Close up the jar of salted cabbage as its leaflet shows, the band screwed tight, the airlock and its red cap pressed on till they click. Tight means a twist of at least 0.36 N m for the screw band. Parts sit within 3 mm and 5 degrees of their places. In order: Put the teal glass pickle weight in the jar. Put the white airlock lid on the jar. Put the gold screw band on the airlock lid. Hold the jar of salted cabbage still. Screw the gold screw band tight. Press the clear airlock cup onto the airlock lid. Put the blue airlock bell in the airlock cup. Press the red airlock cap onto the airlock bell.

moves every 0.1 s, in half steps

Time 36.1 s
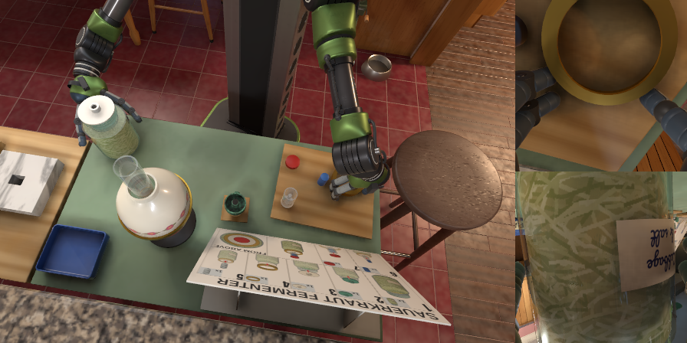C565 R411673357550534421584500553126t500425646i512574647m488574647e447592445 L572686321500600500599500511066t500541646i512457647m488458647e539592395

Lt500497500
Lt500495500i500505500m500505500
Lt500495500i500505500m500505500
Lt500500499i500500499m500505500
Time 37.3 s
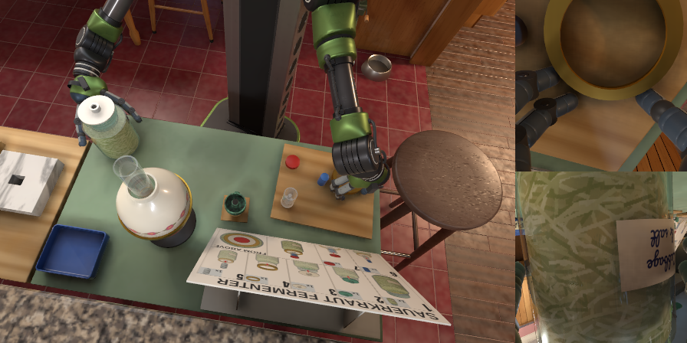C565 R411673357550534421584500553126t500425646i512574647m488574647e447592445 L572686321500600500599500511054t500538645i512459647m488474647e539592395

Lm500506500
Lm500506500
Lm500506500
Lm500506500
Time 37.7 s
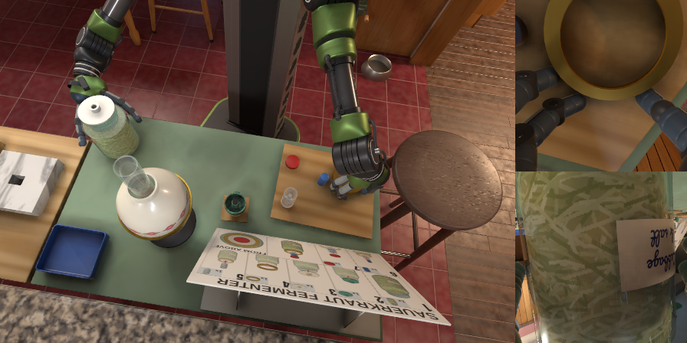C565 R411673357550534421584500553126t500425646i512574647m488574647e447592445 L572686321500600500599500511051t500538645i512459647m488481647e539592395

Lm500506500
Lm500506500
Lm500506500
Lm500506500
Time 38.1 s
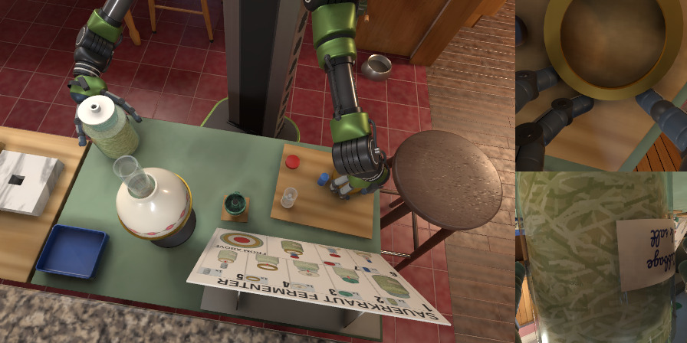C565 R411673357550534421584500553126t500425646i512574647m488574647e447592445 L572686321500600500599500511047t500538645i512459647m488488647e539592395

Lm500506500
Lm500506500
Lt500493499i500505499m500505497
Lt500498500i500502500m500503499
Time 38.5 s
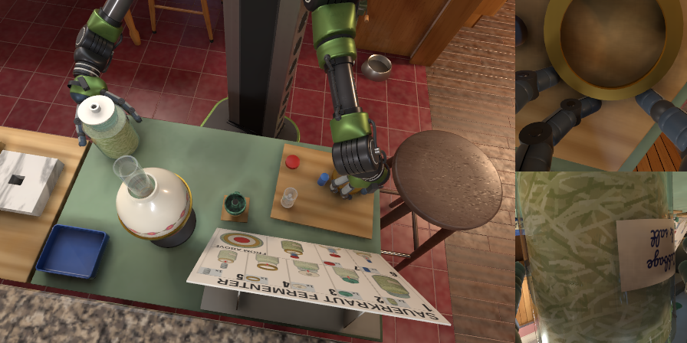C565 R411673357550534421584500553126t500425646i512574647m488574647e447592445 L572686321500600500599500511042t500537645i512460647m488495647e539592395

Lt500495500i500505500
Lt500496500i500505500
hold
Lt500495500i500505500
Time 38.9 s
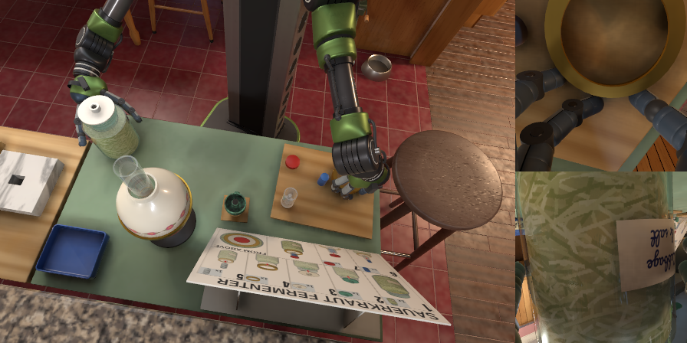C565 R411673357550534421584500553126t500425646i512574647m488574647e447592445 L572686321500600500599500511034t500531645i512465647m488496646e539592395

Lt500496500i500505500
Lt500496500i500505500
Lt500496500i500505500
Lt500496500i500505500
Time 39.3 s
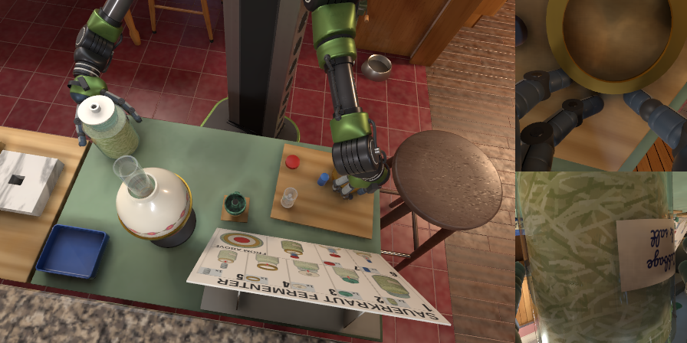C565 R411673357550534421584500553126t500425646i512574647m488574647e447592445 L572686321500600500599500511027t500527645i512470647m488496646e539592395

Lt500496500i500505500
Lt500496500i500505500
Lt500496500i500505500
Lt500496500i500505500
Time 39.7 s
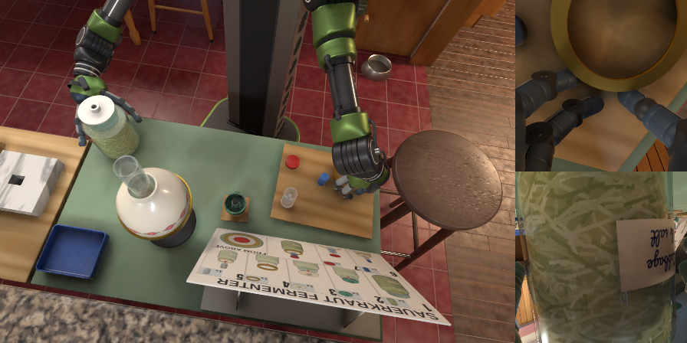C565 R411673357550534421584500553126t500425646i512574647m488574647e447592445 L572686321500600500599500511019t500522645i512476647m488496646e539592395

Lt500496500i500505500
Lt500496500i500505500
Lt500496500i500505500
Lt500496500i500505500
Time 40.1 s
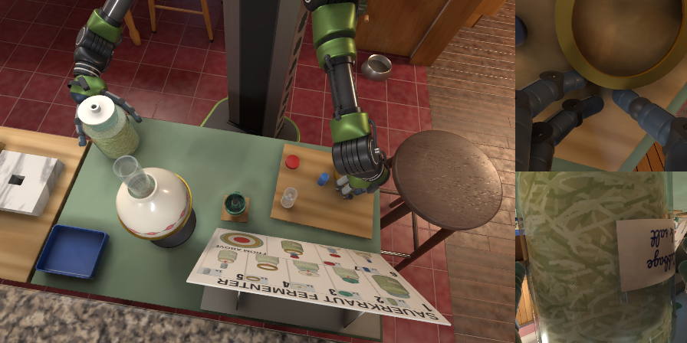C565 R411673357550534421584500553126t500425646i512574647m488574647e447592445 L572686321500600500599500511012t500517645i512481647m488496646e539592395

Lt500496500i500505500
Lt500496501i500505500
Lt500496501i500505500
Lt500496500i500505500
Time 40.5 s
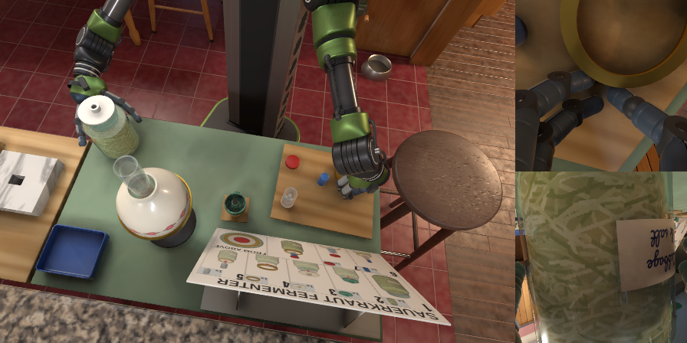C565 R411673357550534421584500553126t500425646i512574647m488574647e447592445 L572686321500600500599500511004t500513646i512487647m488496646e539592395

Lt500494500i500505500
Lt500494500i500506500
Lt500495500i500506500
Lt500497499i500503499m500502500
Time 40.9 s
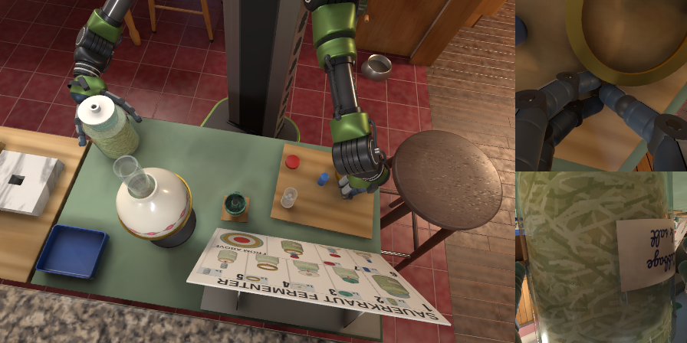C565 R411673357550534421584500553126t500425646i512574647m488574647e447592445 L572686321500600500599500511000t500507646i512493647m488496646e539592395

Lt500490495i500508496m500508497
Lt500486493i500510495m500511495
Lt500484491i500512494m500513493
Lt500492496i500506498m500507497
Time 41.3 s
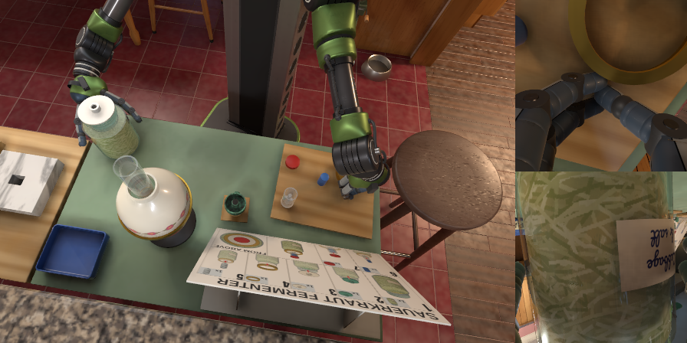C565 R411673357550534421584500553126t500425646i512574647m488574647e447592445 L572686321500600500599500511000t500503644i512496645m488498646e539592395

Lt500499499i500501500m500502499
Lt500501500i500499500m500501500
L500492500t500511503i500489503m500490503
L500486500t500536505i500469505m500469505
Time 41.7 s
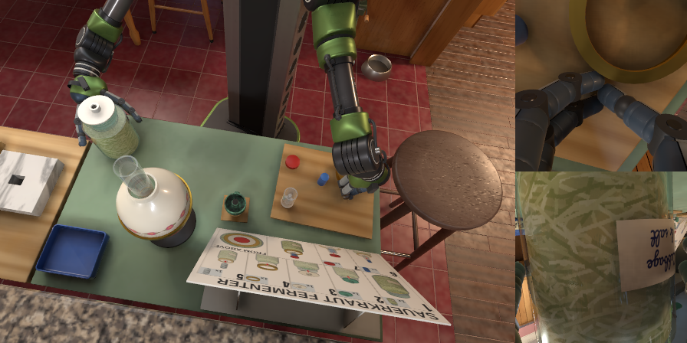C565 R411673357550534421584500553126t500425646i512574647m488574647e447592445 L572685321500600500599500511000t500509646i512491647m488493648e539592395

L500476500500498500500t500551503i500451503m500444501
L500472500500496500500t500549499i500452499m500452499
L500468500t500531496i500466496m500466496
L502470504500494500500m500484496
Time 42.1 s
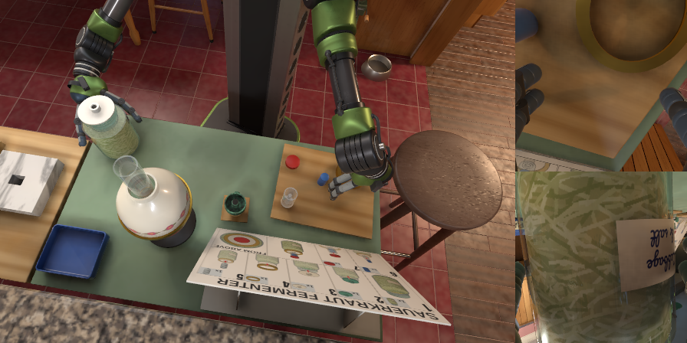C565 R411673357550534421584500553126t500425646i512574647m488574647e447592445 L572680320500600500599500513104t500562647i512441648m488441648e539592396

L503476507500492500500
L504482509500488500500t500502499
L503486512500486500500
L503488512500482500500
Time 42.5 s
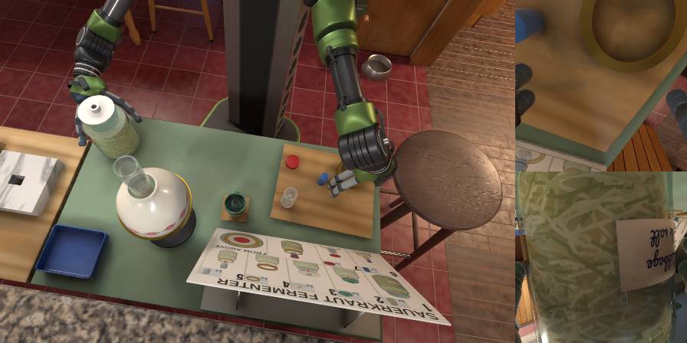C565 R411673357550534421584500553126t500425646i512574647m488574647e447592445 L572677322500600500598500520111t500565645i512436647m488436646e539592398

L504492516500480500500
L504496516500480500500
L504498516500480500500
L502498516500480500500
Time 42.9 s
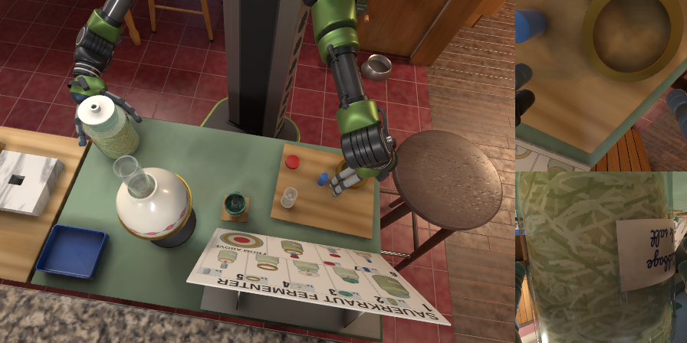C565 R411673357550534421584500553126t500425646i512574647m488574647e447592445 L573676325500600500594500533112t500565645i512436647m488436646e538592398

L502498516500480500500
L502500516500480500500
L504500516500480500500
L504500516500478500500
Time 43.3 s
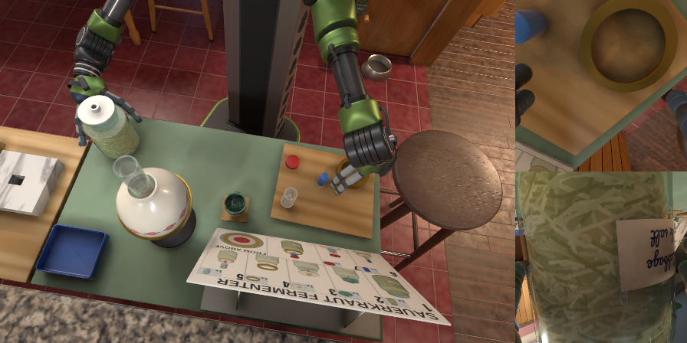C565 R411673357550534421584500553126t500425646i512574647m488574647e447592445 L573676327500600500590500544112t500565645i512436647m488436646e538592399

L504500516500478500500
L504500516500478500500
L504500516500480500500
L504500516500480500500
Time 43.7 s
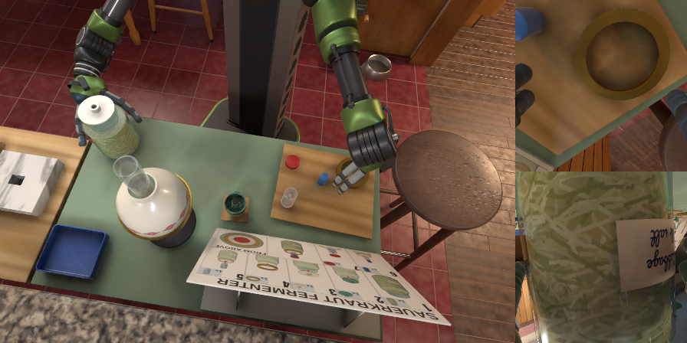C565 R411673357550534421584500553126t500425646i512574647m488574647e447592445 L574677330500600499583500556112t500565645i512436647m488436646e538592398

L502500516501480502500
L502500516501480502500
L504498516500480500500
L504498516500480500500
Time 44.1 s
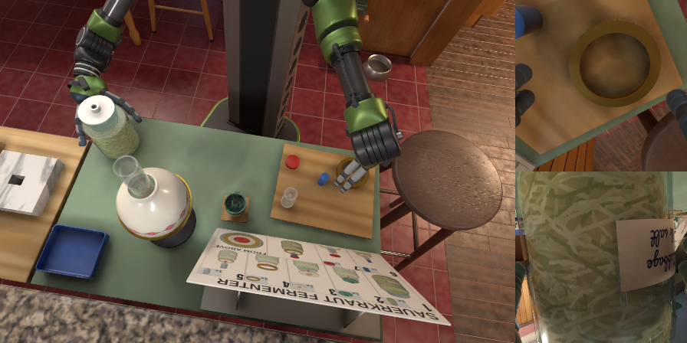C565 R411673357550534421584500553126t500425646i512574647m488574647e447592445 L575677332500600500575500566112t500565645i512436647m488436646e538592399

L504500516500480500500
L502500516500480500500
L502500514500482500500
L503500512500484500500
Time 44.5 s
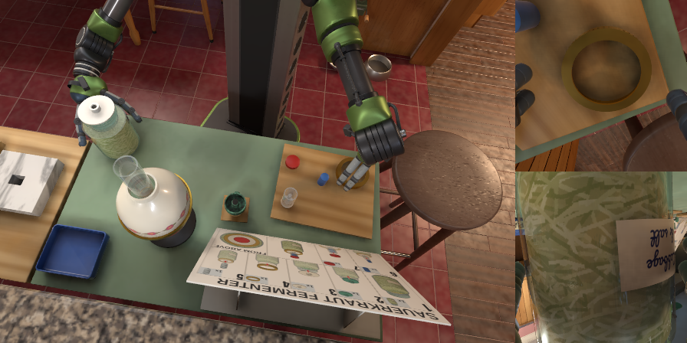C565 R411673357550534421584500553126t500425646i512574647m488574647e447592445 L575677335500600500566500575112t500565645i512436647m488436646e538591399

L502500510500488500500
L501500508500490500500
L500498506500492500500
L502498504
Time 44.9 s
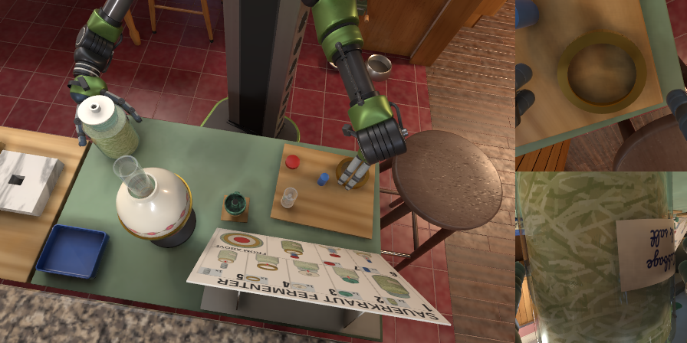C565 R411673357550534421584500553126t500425646i512574647m488574647e447592445 L575677336500600500562500579112t500565645i512436647m488436646e537591399

hold
hold
L503518501t500493500i500506500m500507500
L503538503t500488500i500511500m500513500
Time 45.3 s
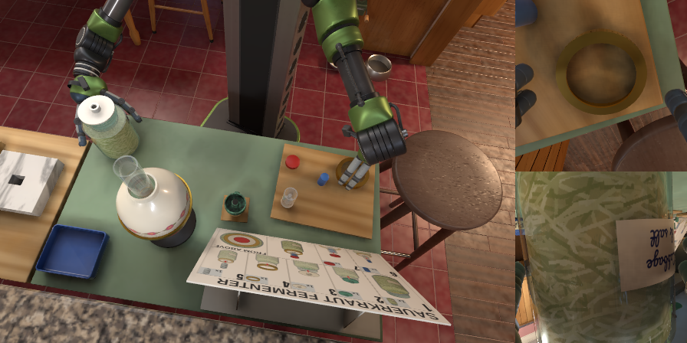C565 R411673357550534421584500553126t500425646i512574647m488574647e447592445 L575678336500600500561500579105t500561645i512439647m488439646e537592398

L503548503503500501500t500488500i500511500m500513500
L503546501t500488500i500511500m500512500
L501530502t500488500i500511500m500513500
L501514502500502500500t500499500i500511500m500501500
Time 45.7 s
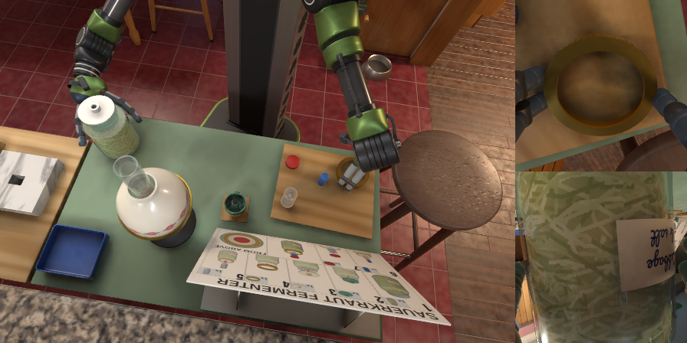C565 R411673357550534421584500553126t500425646i512574647m488574647e447592445 L576685336500600501561499579083t500551645i512450647m488451646e539592395

Lt500493500i500504500m500505500
L501502502500500500500t500485499i500509500m500511500
R501498502 Lt500477498i500514500m500517500
Li500515500
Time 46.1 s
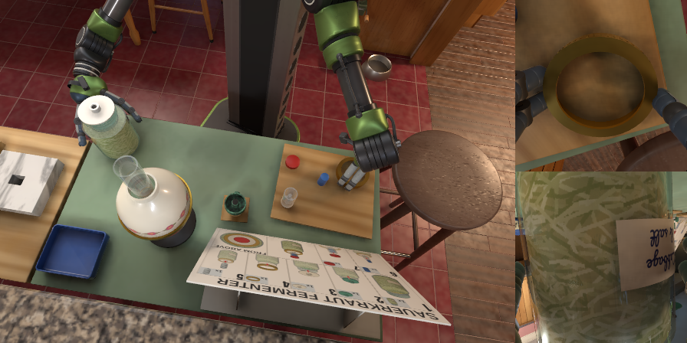C565 R411673357550534421584500554126t500425646i512574647m488574647e447592445 L576686336500600501561500579082t500549645i512450646m488451646e539592394

Lt500477498i500518499m500519499
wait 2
Rt500508500i500492500m500492500 L498478501
Rt500512500i500488500m500488500 L494450500500502500500
Rt500511500i500489500m500489500 L482420499500508500500
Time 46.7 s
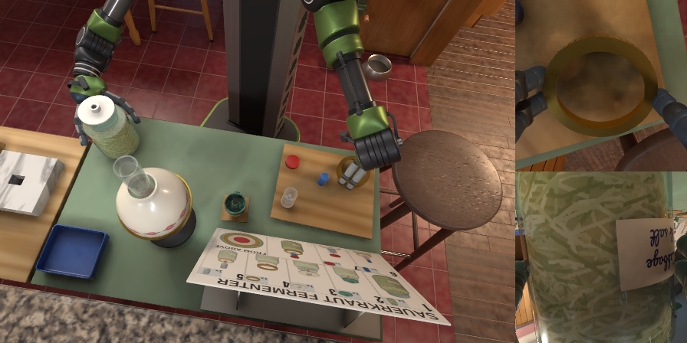C565 R411673357550534421584500553117t500432646i512566647m488566647e447592445 L575682336500600501562500579081t500549645i512450646m488451646e538592396

Rt500510499i500490499m500490499 L464406497500516500500
Rt500511500i500489500m500489500 L439410495500528500500
Rt500499500i500489500m500489500 L419424492500538500500
Rt500511502i500493501m500493501 L407446490500544500500
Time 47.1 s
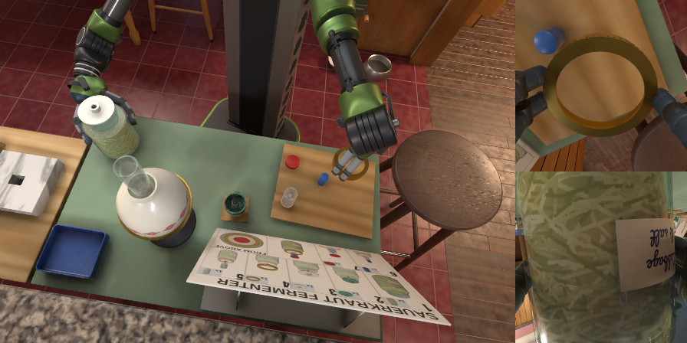C565 R411673357550534421584500554103t500438645i512558646m488558646e447592445 L566667335500600501573499569081t500549645i512450646m488451646e537591405

Rt500525502i500484502m500484502 L405464489498546501500
Rt500538499i500476501m500476501 L403476490501546502500
Rt500535499i500475501m500475501 L405480489501546502500
Rt500535498i500472500m500472500 L406480491501548502500
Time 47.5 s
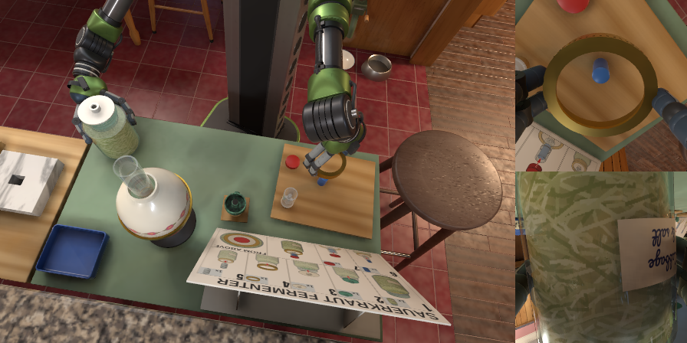C565 R411673357550534421584500554101t500441646i512559647m488559647e446592445 L549661332501600501589499545081t500549645i512450646m488451646e542590408

Rm500471500 L404480494499548503500
Ri500471500 L403480495499548503500
L401480495499546503500
L399478496501546502500
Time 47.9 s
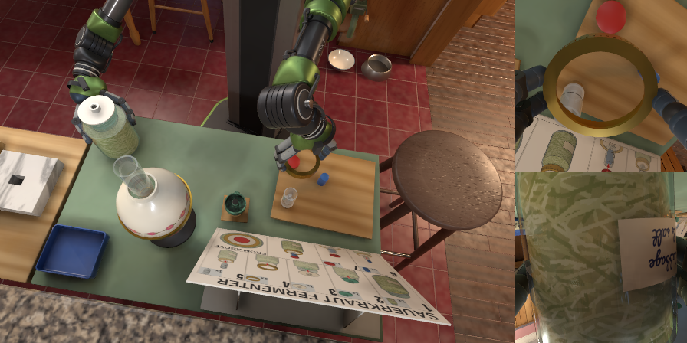C565 R411673357550534421584500554100t500441645i512559647m488559647e446592445 L532658330501600500598499518081t500549645i512450646m488451646e546590407

L398478499501546502500
L392476501501548502500
L387476503501548502500
L381474506501548502500
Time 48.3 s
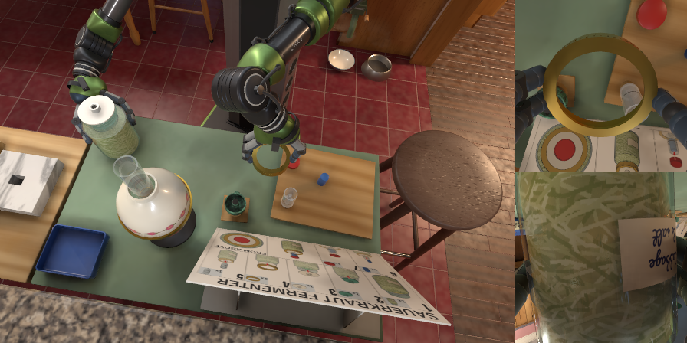C565 R411673357551534421584500554100t500441645i512559647m488559647e446592445 L512654330501600500599499488081t500549645i512450646m488451646e547591400

L376474510502546504500
L372472514502546504500
L369472519499546503500
L369472524499544503500
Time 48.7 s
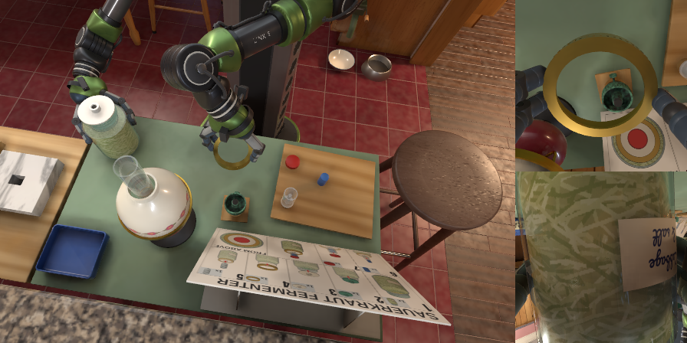C565 R411673357551534421584500554100t500441645i512559647m488559647e447592445 L490649331501600500592499461081t500549645i512450646m488451646e541592392

L371472527501540502500
L370470530501536502500
L371470534501534502500
L373472537501532502500
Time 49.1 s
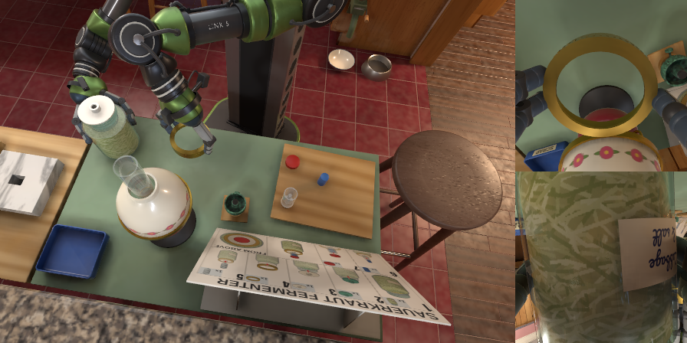C565 R411673357551534421584500554100t500441645i512559647m488559647e447592445 L466644336500600499580499440081t500549645i512450646m488451646e529591386

L374472541501530502500
L374474545501528502500
L375476547501528502500
L375480549501526502500
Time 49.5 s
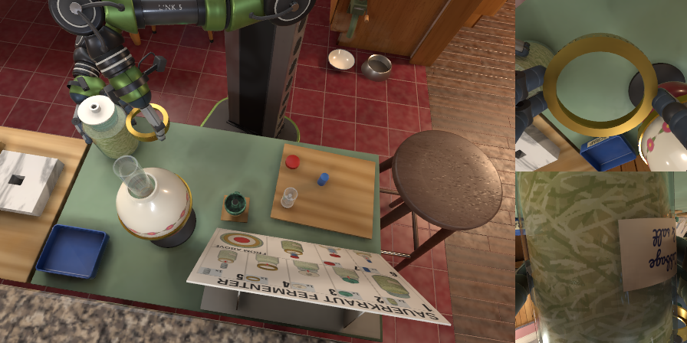C565 R411673357551534421584500554100t500441645i512559647m488559647e447592445 L443640343500600499568499426081t500549645i512450646m488451646e513587383

L378484550501524502500
L379492552501522502500
L385502552501520502500
L405514543501516502500
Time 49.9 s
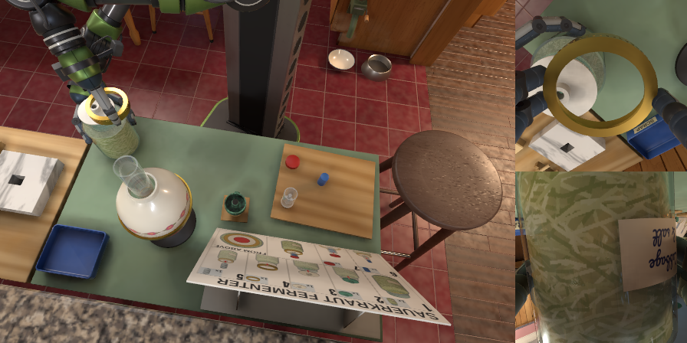C565 R411673357551534421584500554100t500441645i512559647m488559647e447592445 L420638352500600500556500417081t500549645i512450646m488451646e495580383

L431520533501512502500
L463516520
hold
hold
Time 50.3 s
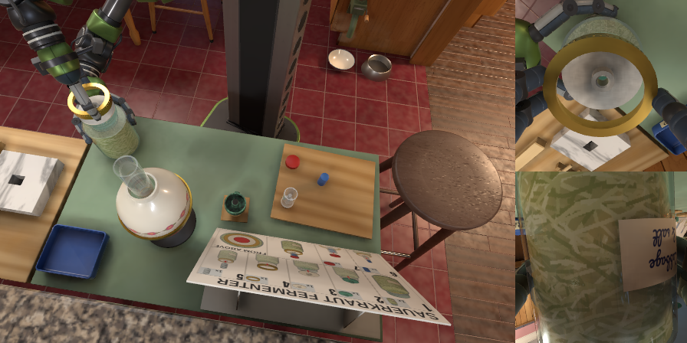C565 R411673357551534421584500554100t500442645i512559647m488559647e447592445 L411641356500600500552500415081t500549645i512450646m488451646e487575384

hold
hold
hold
L504508498
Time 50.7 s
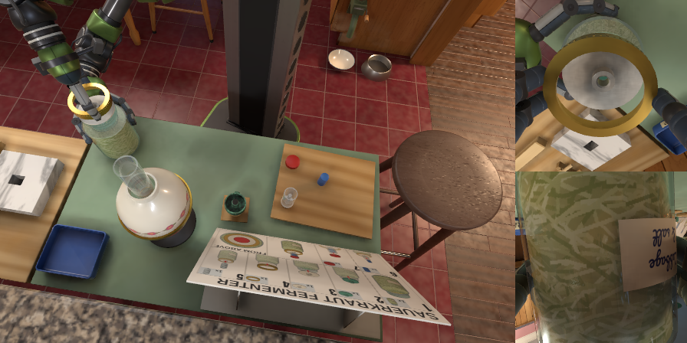C565 R411673357551534421584500554100t500442645i512559647m488559647e447592445 L411641356500600500552500415081t500549645i512450646m488451646e487575384

L503516497
L505520496
L504518498
L504520498
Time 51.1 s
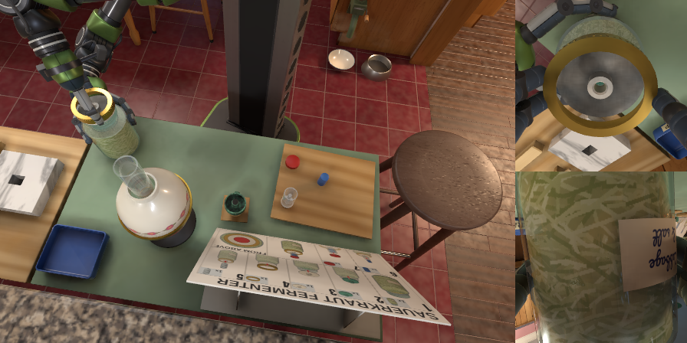C565 R411673357551534421584500554100t500441645i512559647m488559647e447592445 L411645356500600500552500415081t500549645i512450646m488451646e486575384

L503520501499500498500
L503518501
L503514501
hold
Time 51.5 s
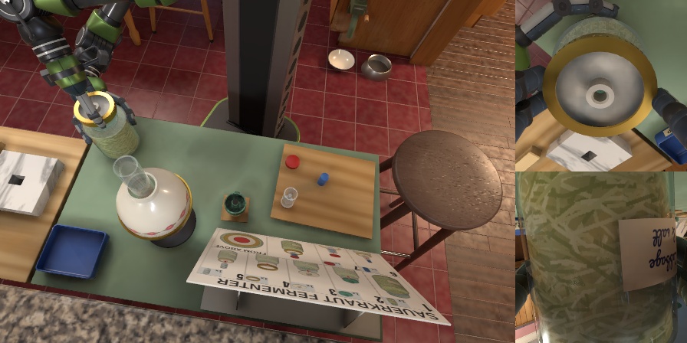C565 R411673357551534421584500554100t500442645i512559647m488559647e447592445 L411648356500600500552500415081t500549645i512450646m488451646e485574383

hold
hold
L504502500500520500500
L504502500500558500500
L504502500498590501500
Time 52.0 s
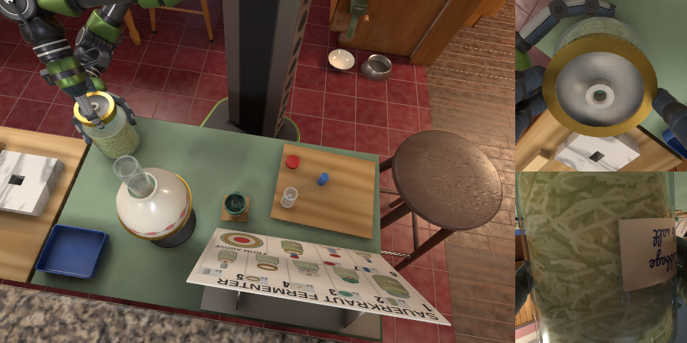C565 R411673357551534421584500554100t500442645i512559647m488559647e447592445 L411648356500600501540501409081t500549645i512450646m488451646e488576384

L504500500498606501500
L504500500498610501500
L504500500498610501500
L506500500498610501500
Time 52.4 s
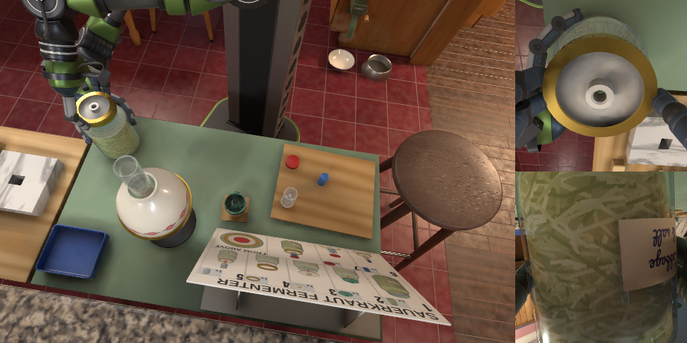C565 R411673357551534421584500554100t500442645i512559647m488559647e447592445 L411648356501600501476501403081t500549645i512450646m488451646e500583386

L506500500498608501500
L506500498499608503500
L506500498501610502500
L505500496499590503500
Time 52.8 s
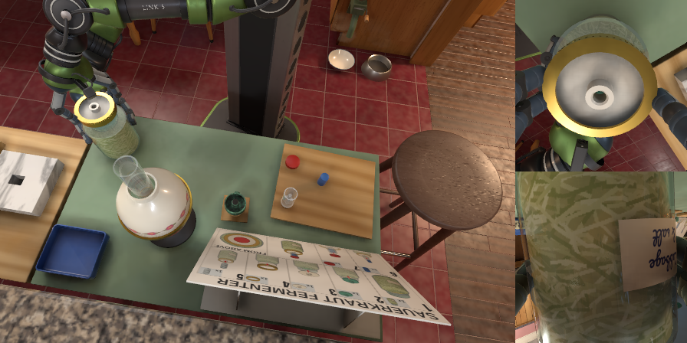C565 R411673357551534421584500554100t500441645i512559647m488559647e447592445 L411649356501600501420501439081t500549645i512450646m488451646e509586385

L505500496499554503500
hold
hold
hold
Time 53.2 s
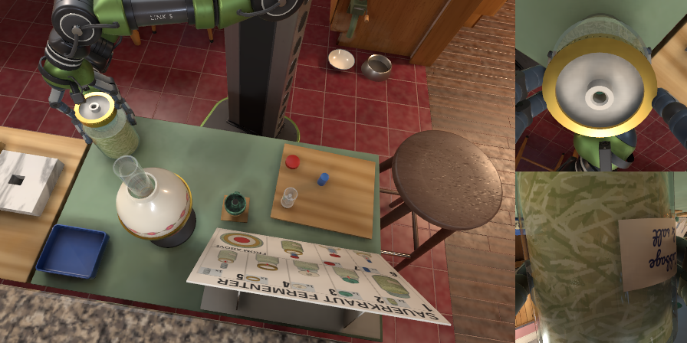C565 R411673357550534421584500554100t500441645i512559647m488559647e447592445 L411649356500600500409500460081t500549645i512450646m488451646e510587384

hold
Lt500489500i500509500m500510500
L505498496498498501500t500499500i500500501m500500501
L505496496t500502500i500499500m500499500
L505496496498490501500t500503500i500498500m500498500
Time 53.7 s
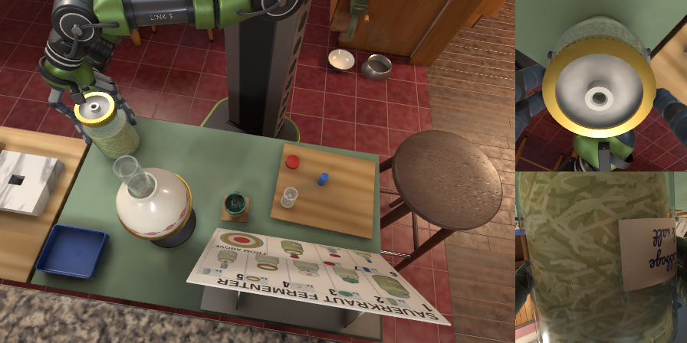C565 R411673357550534421584500554100t500442645i512559647m488559647e447592445 L411649356500600500409500459086t500551645i512448646m488449646e510587384

L506496498500458500500t500503500i500497500m500497500
L504498500500420500500t500508500i500493500m500493500
L501498502500392500500t500508500i500495500
L499498503498382501500t500505501m500496500
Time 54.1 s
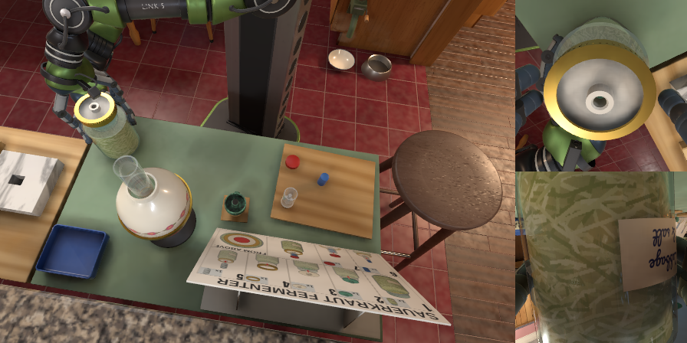C565 R411673357550534421584500554100t500441645i512559647m488559647e447592445 L411649355500600501440501420099t500559645i512443647m488442647e508586385

L499496503498378501500m500499500
L501496502497376499500
L500496500497376499500
L500498500499376498500
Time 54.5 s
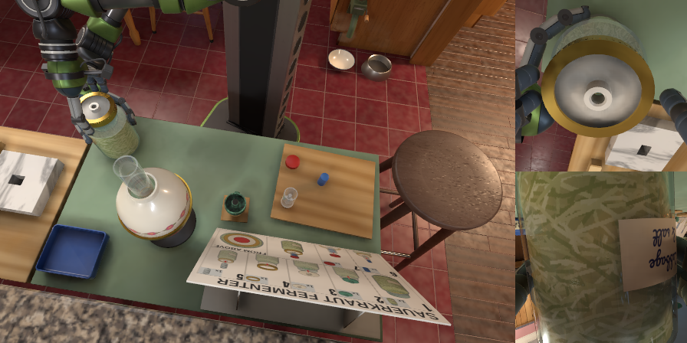C565 R411673357550534421584500554100t500442645i512559647m488559647e447592445 L411649355499600500512500401100t500559646i512442646m488442647e496581385

L501498502499378498500
L503498501499378498500
L503496501499378498500
L504496500499382498500
